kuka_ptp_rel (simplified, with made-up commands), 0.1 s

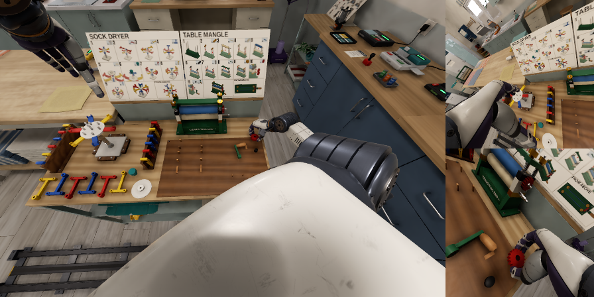R joints -30 38 26 108 49 -52 -1, 376 -487 50, 2 6 -100, 99 -13 1, 34, tips 15 22 124, 24 72 125, 6 71 125, -10 40 61, -21 40 55. L joints 105 18 -78 94 70 -96 73, 563 -5 477, 0 0 -100, -100 0 0, 96, tips 15 12 123, 21 -106 124, 4 -106 125, -13 -107 122, -28 -104 102. Torso joints 819. Base. Head -39 57. Camera 104 -43 691, 42 -34 -84, -63 -78 0

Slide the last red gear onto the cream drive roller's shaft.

R: PTP_REL {A1 1.09, A2 0.07, A3 0.62, A4 -2.11, A5 4.49, A6 0.32, A7 -0.81}
R: GRIP(19.8)
L: PTP_REL {A1 0.00, A2 0.03, A3 0.01, A4 0.05, A5 0.01, A6 -0.01, A7 0.02}
